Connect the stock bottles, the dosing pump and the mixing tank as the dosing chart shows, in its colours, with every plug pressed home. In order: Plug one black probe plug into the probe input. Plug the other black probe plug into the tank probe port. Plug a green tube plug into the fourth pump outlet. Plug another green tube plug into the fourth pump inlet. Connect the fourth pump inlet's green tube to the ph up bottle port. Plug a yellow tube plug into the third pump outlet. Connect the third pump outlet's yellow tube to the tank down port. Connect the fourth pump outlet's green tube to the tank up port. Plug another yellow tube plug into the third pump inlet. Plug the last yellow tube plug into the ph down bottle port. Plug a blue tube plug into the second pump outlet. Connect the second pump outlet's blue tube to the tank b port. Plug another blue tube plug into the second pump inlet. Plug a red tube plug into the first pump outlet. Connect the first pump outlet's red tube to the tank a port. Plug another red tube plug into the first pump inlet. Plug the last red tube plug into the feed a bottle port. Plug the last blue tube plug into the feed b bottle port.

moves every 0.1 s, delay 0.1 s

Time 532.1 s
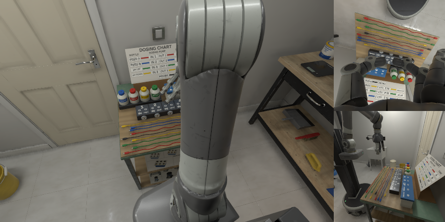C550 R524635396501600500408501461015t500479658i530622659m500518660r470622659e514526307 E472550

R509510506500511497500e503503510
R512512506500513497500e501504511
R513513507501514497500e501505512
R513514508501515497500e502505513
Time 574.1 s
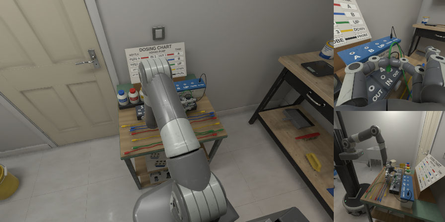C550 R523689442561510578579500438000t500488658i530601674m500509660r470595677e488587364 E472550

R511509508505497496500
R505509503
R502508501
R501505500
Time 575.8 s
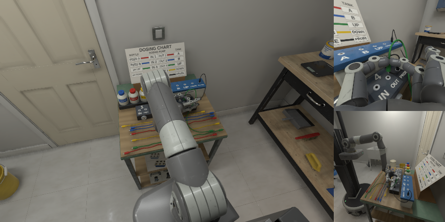C550 R530695447558498582582500442000t500488658i530601674m500509660r470595677e488600368 E472550

R500508500
R500507499
R500506499
R500505500
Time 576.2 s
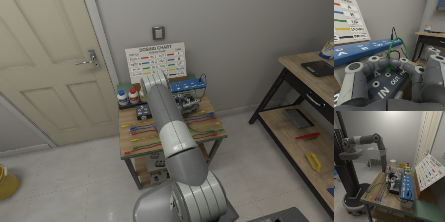C550 R530699447558498582582500442000t500488658i530601674m500509660r470595677e487604368 E472550

R500504500
R500503499
R498503497499500501500
R497503496498500501500
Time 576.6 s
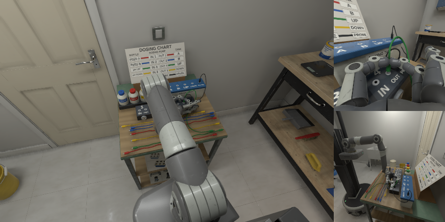C550 R530700447558498582582500442000t500488658i530601674m500509660r470595677e487605368 E472550

R496503494497500501500
R496504495
R496506496498500501500t500516489m500475482
R497508496
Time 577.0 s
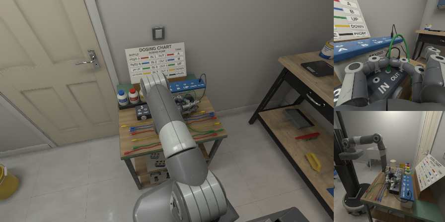C550 R529700446558500582582500442000t500488658i530601674m500509660r470595677e487604368 E472550

R497509496499500501500
R496508496
R496507495e502502501
Re502502501
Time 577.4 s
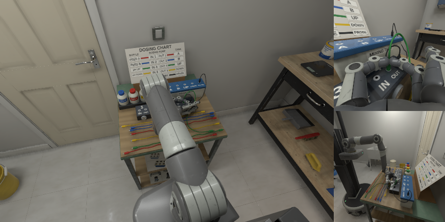C550 R528701446558500582582500442000t500488659i530601674m500509661r470595677e487605369 E472550

hold
R497505497
R498503497
R498502497
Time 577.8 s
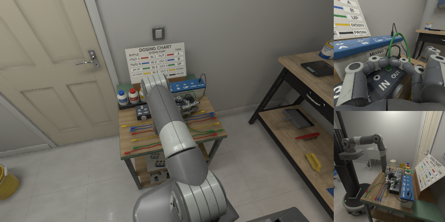C550 R528701446558500582582500442000t500488659i530601674m500509661r470595677e487605369 E472550

hold
hold
R498502497t500515490i500502499m500477483r500503498
R499501497t500506495i500511493m500489491r500514492
Rt500495499i500514491m500504497r500520489
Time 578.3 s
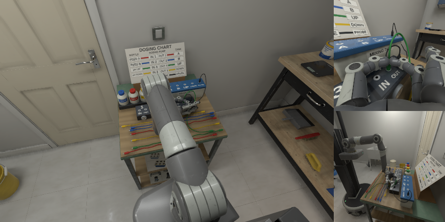C550 R528701445558500582582500442000t500488659i530602674m500509661r470596676e487604368 E472550

Rt500491501i500520485m500509499r500521487
R497501496t500491500i500516488m500511499r500516489
R496499496m500508501r500507494
R493497490t500497499m500503500r500505496
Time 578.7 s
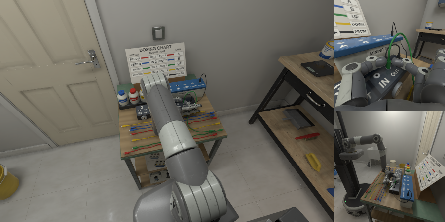C550 R527702444558501582582500442015t500480659i530623658m500518660r470618663e487604368 E472550

R488496483t500500499r500505496
R484495477m500499500
R483495475r500504496
R486494476499500501500e490488493
